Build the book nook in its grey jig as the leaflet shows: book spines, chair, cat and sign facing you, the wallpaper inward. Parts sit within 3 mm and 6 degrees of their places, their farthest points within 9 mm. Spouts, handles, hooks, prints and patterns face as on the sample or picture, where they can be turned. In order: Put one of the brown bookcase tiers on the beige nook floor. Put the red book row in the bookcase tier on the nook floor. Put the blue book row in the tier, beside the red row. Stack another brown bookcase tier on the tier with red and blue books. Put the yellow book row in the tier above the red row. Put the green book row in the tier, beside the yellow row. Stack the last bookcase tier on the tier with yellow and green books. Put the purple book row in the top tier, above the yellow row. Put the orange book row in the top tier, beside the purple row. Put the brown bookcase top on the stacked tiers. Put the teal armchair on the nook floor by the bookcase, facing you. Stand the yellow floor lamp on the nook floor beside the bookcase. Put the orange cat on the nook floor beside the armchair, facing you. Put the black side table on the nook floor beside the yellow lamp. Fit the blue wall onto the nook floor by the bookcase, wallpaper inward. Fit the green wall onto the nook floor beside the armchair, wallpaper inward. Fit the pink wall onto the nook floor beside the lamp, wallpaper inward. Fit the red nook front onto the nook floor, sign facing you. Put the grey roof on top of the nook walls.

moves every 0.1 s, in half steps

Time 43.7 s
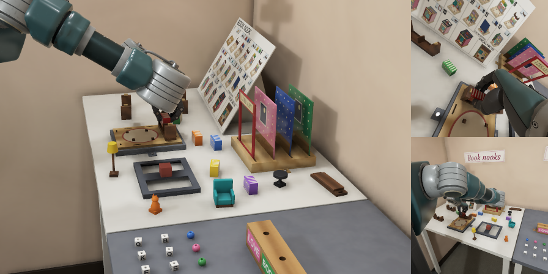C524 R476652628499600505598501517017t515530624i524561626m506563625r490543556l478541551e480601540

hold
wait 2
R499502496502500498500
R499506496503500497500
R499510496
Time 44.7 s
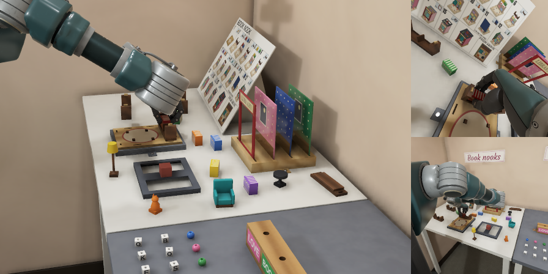C524 R476654628500600506598499517017t515530624i524561626m506563625r490543556l478541551e479602539

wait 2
Rt502509498i499493498m500498500
R498502498t499500500i500500501m500499500
Rt500499500i500501500m500501500
Rt500499500i500502500m500502500
Rt501498500i500502499m500503500
Rt500498500i500503500m500503500
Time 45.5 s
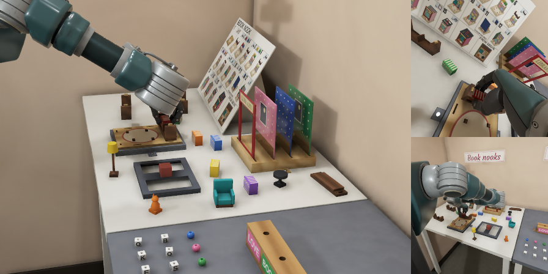C524 R476654628500600506598499517023t515527625i524564626m506566625r490543556l478541551e479602539

R501500496t500493500i500509500m500507500r500499504l500500502
Rt500495500i500508500m500505500l500499503
Ri500505499r500498507l501498506
hold
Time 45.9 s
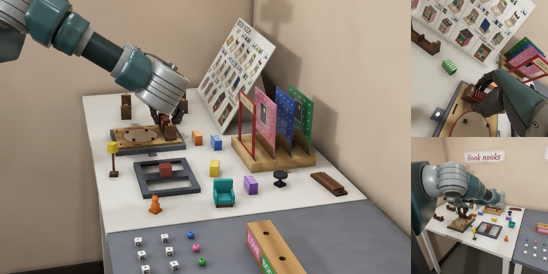C524 R476654628500600506598499517034t515522625i524571626m506571625r490541561l479540555e479602539

Rr500500503l500500503
R500498498r500500502l500500502
R498484498r500500502l500500502
R501470496
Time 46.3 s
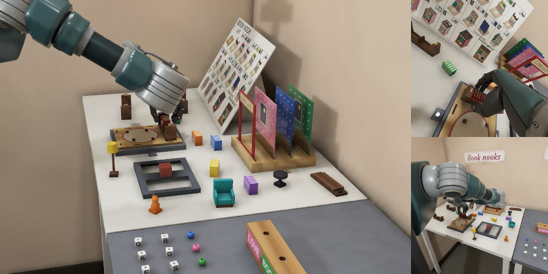C524 R476651628500600506598499517035t515522625i524571625m506571625r490541565l478539558e479602539

R508464492r500500502
R516466485r500499501l500500501
R534472475500500498500e515474489
R555476463501498494500
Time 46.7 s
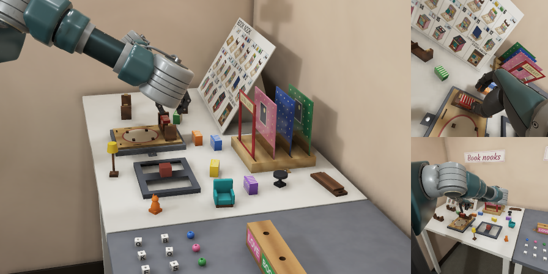C524 R482644625501600506598498518035t515522625i524571625m506571625r490540566l478539560e482597536

R571488456501496484500
R580504452502494474500
R582520452501492467500
R582528452501492467500e499490467
